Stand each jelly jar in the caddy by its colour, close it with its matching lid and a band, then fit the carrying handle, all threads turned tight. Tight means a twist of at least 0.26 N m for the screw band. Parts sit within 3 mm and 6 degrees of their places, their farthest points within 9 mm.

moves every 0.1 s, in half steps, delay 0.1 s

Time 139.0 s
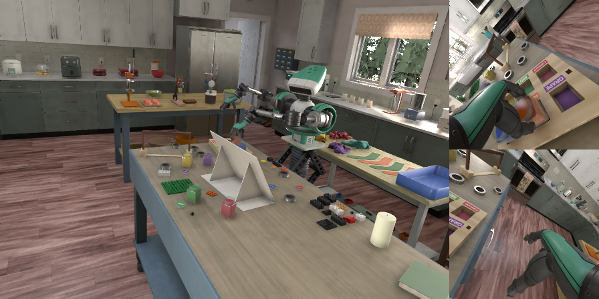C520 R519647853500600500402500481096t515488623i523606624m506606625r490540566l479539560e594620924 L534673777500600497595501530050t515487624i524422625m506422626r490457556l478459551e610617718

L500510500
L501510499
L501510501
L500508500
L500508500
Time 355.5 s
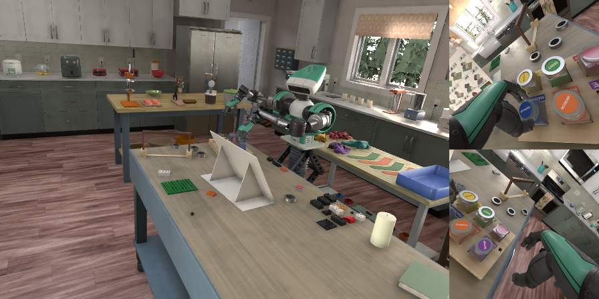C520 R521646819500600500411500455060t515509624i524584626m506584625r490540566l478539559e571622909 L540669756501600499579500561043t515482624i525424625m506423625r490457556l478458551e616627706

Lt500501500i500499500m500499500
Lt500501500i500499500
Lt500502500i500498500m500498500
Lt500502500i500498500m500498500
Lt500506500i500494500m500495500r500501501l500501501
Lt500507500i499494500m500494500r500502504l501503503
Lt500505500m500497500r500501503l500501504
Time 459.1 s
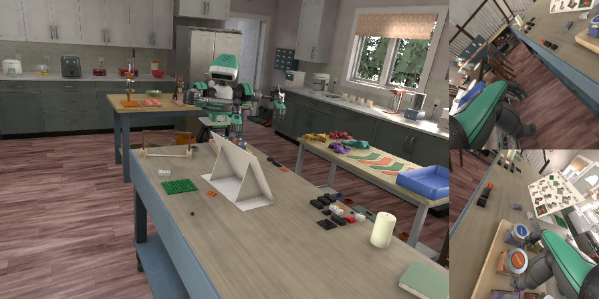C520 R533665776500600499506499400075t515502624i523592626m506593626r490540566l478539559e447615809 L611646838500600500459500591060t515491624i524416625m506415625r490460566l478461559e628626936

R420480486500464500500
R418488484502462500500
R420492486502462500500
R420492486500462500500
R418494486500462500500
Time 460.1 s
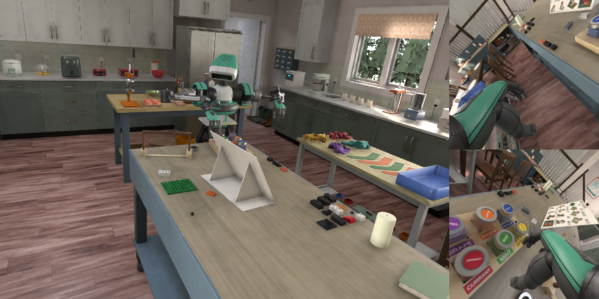C520 R492660768501600499566499425076t515502624i523592626m506593626r490540566l478539559e404620829 L610646838500600500459500591060t515491624i524416625m506415625r490460566l478461559e628626936

R422518486500462502500
R426528487500462500500
R428538486500462500500
R433546488500460500500
R437550489500460500500
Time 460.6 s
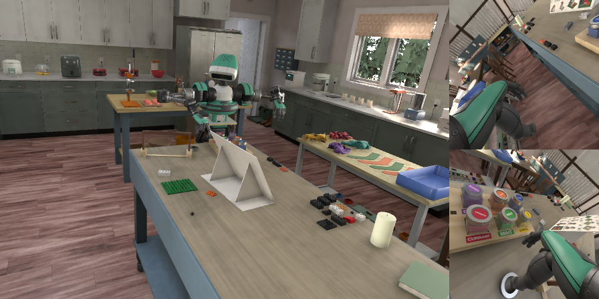C520 R473666765501600500587499451076t515502624i523592626m506593626r490540566l478539559e396622838 L610646838500600500459500591060t515491624i524416625m506415625r490460566l478461559e628626936

R439552489500462500500
R441554488498462502500
R452552490498470502500
R464546494500480500500
R479530498
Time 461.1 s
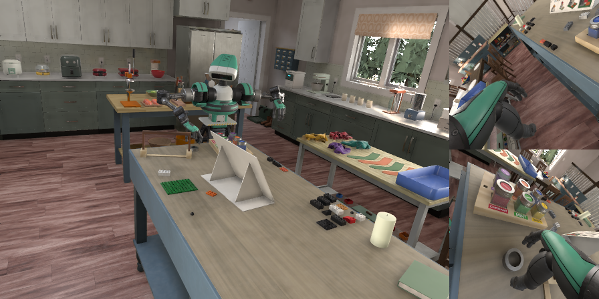C520 R458681762501600500598499480076t515502624i523592626m506593626r490540566l478539559e396624838 L610646838500600500459500591060t515491624i524416625m506415625r490460566l478461559e628626936

hold
hold
hold
R514504501498498502500
R529512501498496502500
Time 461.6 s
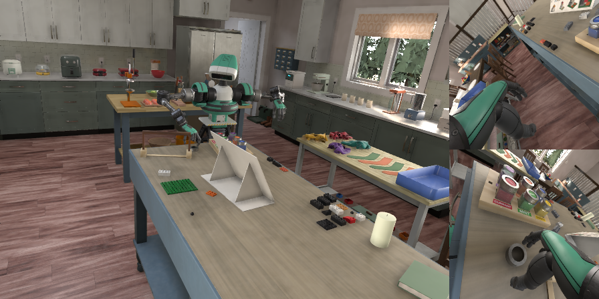C520 R458683762500600500598500481076t515502624i523592626m506593626r490540566l478539559e396624837 L610646838500600500459500591060t515491624i524416625m506415625r490460566l478461559e628626936

R529524501500496502500
R518532501t500503500i500499500m500498500
R506532501t500509500i500493500m500492500
R502524502t500513500i500489500m500488500
Rt500512500i500489500m500488500
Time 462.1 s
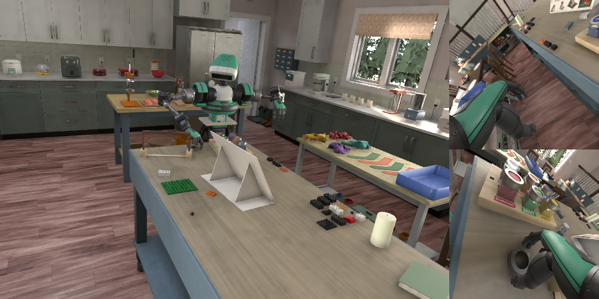C520 R462689762499600500599501483066t515507624i523588626m506588626r490540566l478539559e398626835 L610646838500600500459500591060t515491624i524416625m506415625r490460566l478461559e628626936

R500502500t500504500i500491500m500495500
Rt500498500i500496500m500500499
Rt500505500i500499500m500496499
Rt501518498i500495499m500491498r500500498l501500498
Rt502529495i499490498m500487497r500500497
Rt502529494i499488498m499486497l501500497
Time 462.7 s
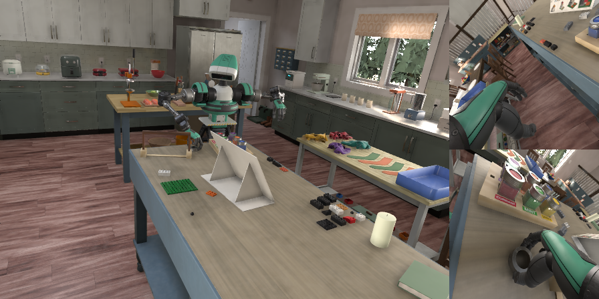C520 R462690762499600500599501483051t515514624i524580625m506581625r490540564l479539558e398626835 L610646838500600500459500591060t515491624i524416625m506415625r490460566l478461559e628626936

Rt502530493i499485498m499483496r500500497
R500496500r500500497l501500498
R504480501500496500500m500483496l500500498
R509460504500490500500t501529494r500500497l500500498
R523450512500480500500t501527494i498487498m500485496l500500498
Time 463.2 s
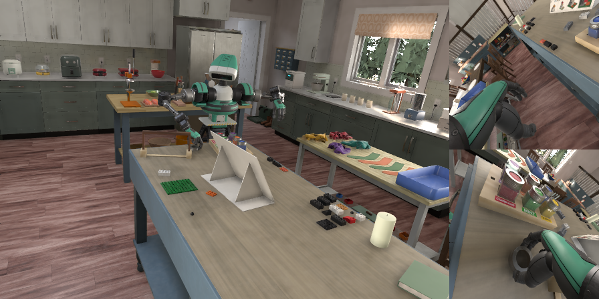C520 R463688762499600500599500485050t515514624i524580625m506580625r490540561l479539555e398626835 L610646838500600500459500591060t515491624i524416625m506415625r490460566l478461559e628626936

R534452518500470500500t501524495i498488498m500486497r500501497l500501498
R540454521500462500500t501521497i499490499m500488498l500501498
R542454521500460500500t501519497i499491499l500501498
R543454523500462500500t501518497m501489498r499501498
R543456523500462500500i499492499l500501499
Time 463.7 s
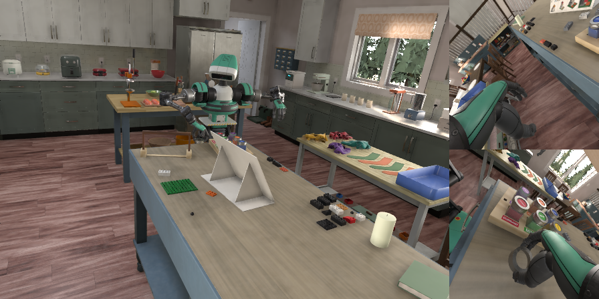C520 R473674768499600499599501517051t515513624i524580625m506580625r490541557l478541552e403625829 L610646838500600500459500591060t515491624i524416625m506415625r490460566l478461559e628626936

R543456523500462500500t501521497i499491499r500501499
R543456523502462500500t501525496i499489499m500486497r500502499
R545456522500462500500t502528494i499487498m500485496
R545458522500462500500e537482471
R545462524500462502500i498487498e541484470
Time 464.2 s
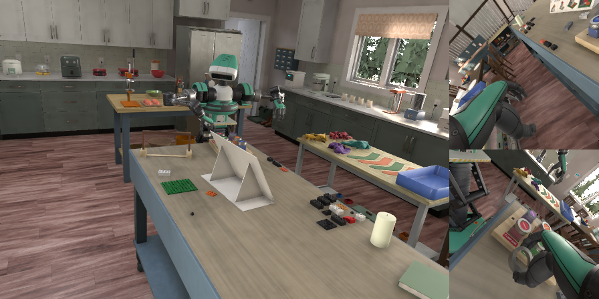C520 R483664773500600498589501546051t515514624i524579625m507580625r490543556l478542551e409624824 L610646838500600500459500591060t515491624i524416625m506415625r490460566l478461559e628626936

R547464526500462502500i498488498e545488469
R552476529500462500500t501526495m499486497e546496471
R556486529500462500500t501525496i498489499e548496473
R556494530502462500500t501523496m500487497e550498475
R556498530502462500500t501522496i499490499m500488497e553498476
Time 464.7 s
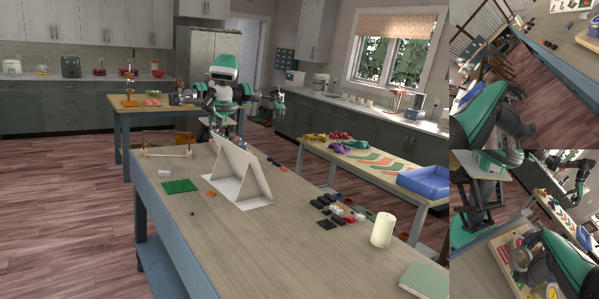C520 R497658781500600499566501575051t515513624i523579625m506580625r490543556l478542551e423621815 L610646838500600500459500591060t515491624i524416625m506415625r490460566l478461559e628626936

R558500530500462500500t501521497i499491499
R558502530500462500500
R557504532500462500500t501523496i499490499
R556506530500462500500t501525495i499489498m500487497
R556506530500462498500t502527495m500486497
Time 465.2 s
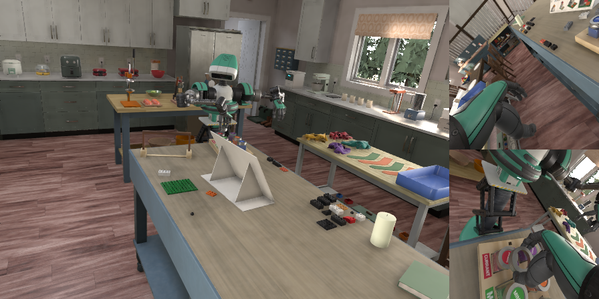C520 R510658788500600499540501592051t515513624i524579625m506580625r490543556l478542551e435621811 L610646838500600500459500591060t515491624i524416625m506415625r490460566l478461559e628626937

R558506530500462498500i499488499e565496488
R556510530500462500500t502528494i499488498e566494492
R554514529500464500500
R545518524500472500500t502527494i498488498
R534522518500482500500t501526495
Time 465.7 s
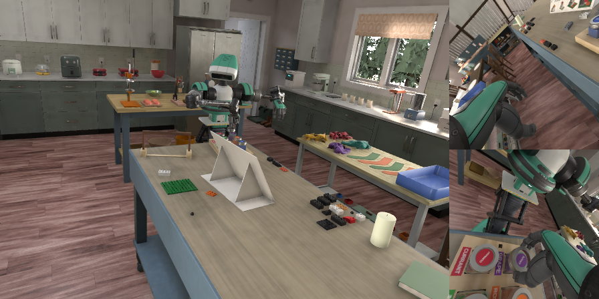C520 R526662796501600499506501600051t515514624i524579625m506580625r490543556l478542551e454621808 L610646838500600500459500591060t515491624i524416625m506415625r490460566l478461559e628626936

R518516511
Rt501525496i499489499
Rt501523496m501487497
Ri499490499
Rt501522496m500488497
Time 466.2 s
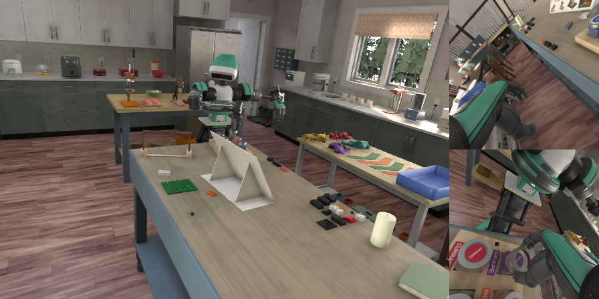C520 R528664797501600499502501600051t515513624i524579625m506580625r490543556l478542551e457622808 L610646838500600500459500591060t515491624i524416625m506415625r490460566l478461559e628626936

R498502502500500498500m500488497
R499508504499498496500
R498510502499498496500t501523496i498489499m500487497
R500512500t501524496
R500510500
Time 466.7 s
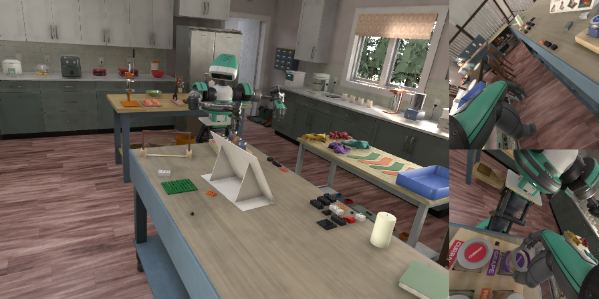C520 R528666798503600499502501600051t515514624i524580625m506580625r490543556l478542551e456623808 L610646838500600500459500591060t515491624i524416625m506415625r490460566l478461559e628626937

R500512500
R500510500
R498512500
R498512502
R500510500
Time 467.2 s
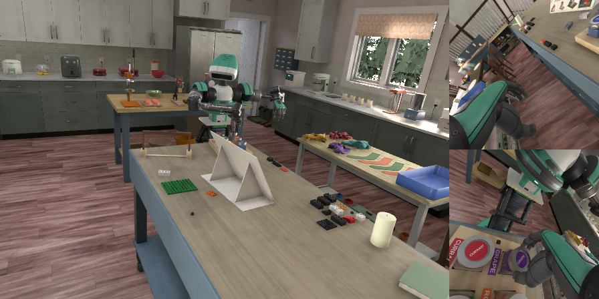C520 R528669798503600499502501600051t515514624i523580626m506580625r490543556l478542551e455624808 L610646838500600500459500591060t515491624i524416625m506415625r490460566l478461559e628626937

R500506500
R500500500t502526495i499488498m500486497
hold
hold
hold
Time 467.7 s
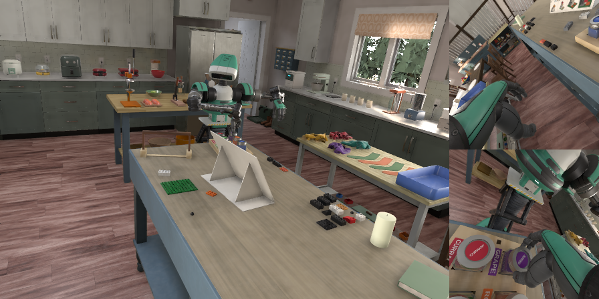C520 R528669798503600499502501600051t515513624i524579625m506580625r490543556l478542551e455625808 L610646838500600500459500591060t515491624i524416625m506415625r490460566l478461559e628626937

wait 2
R500500500500508500500
R500502500500528500500t501525496i498489499
R500502500500554500500
R500502500498582500500
R500504500498600500500
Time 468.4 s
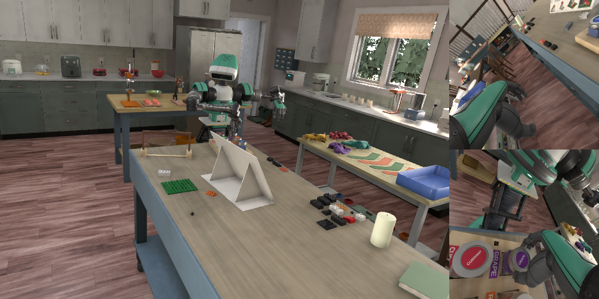C520 R528669798502600498527501596051t515513625i523579626m506580625r490543556l478542551e447626809 L610646838500600500459500591060t515491624i524416625m506415625r490460566l478461559e628626936

R500504500500608498500
R500504500500610498500t502526495
R500502500500610500500
R500504500500610500500i499488498
R500504500498608500500
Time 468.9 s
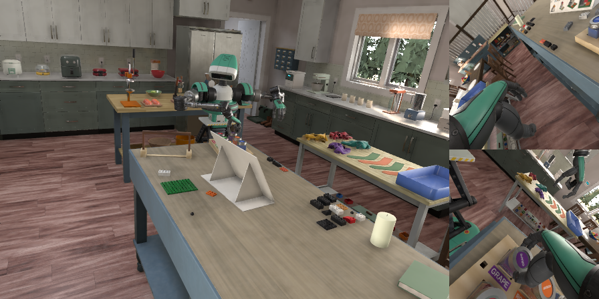C520 R528669798499600496590502543051t515514625i523579626m506580625r490543556l478542551e429626813 L610646838500600500459500591060t515491624i524416625m506415625r490460566l478461559e628626937

R500502500498608500500
R500504500500610500500
R500504500500610500500
R500504500498610500500t502525495i498489499
R500504500498610500500
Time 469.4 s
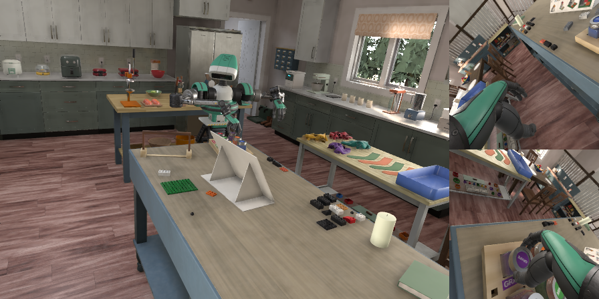C520 R528669798497600499587502451051t514514625i524579625m506580625r490543556l478542551e423623815 L610646838500600500459500591060t515491624i524416625m506415625r490460566l478461559e628626937

R500504498498610502500
R500504498500610502500
R500504498500610502500t502523496m500487497
R500504500498602502500
R500504500499582504500
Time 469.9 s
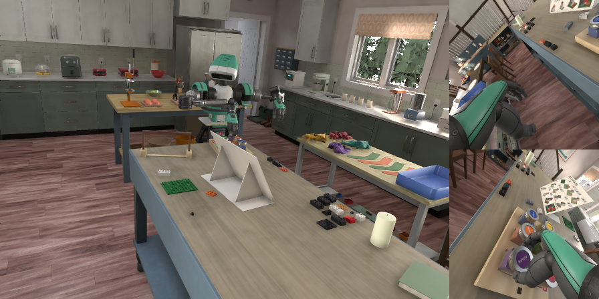C520 R528670798498600502510502401051t515514624i523579625m506580625r490543556l478542551e441624809 L610646838500600500459500591060t515491624i524416625m506415625r490460566l478461559e628626936

R498502500501556504500
R498502500500530502500
hold
hold
R498502502500498500500t502520497i499491499m501489498e494488499
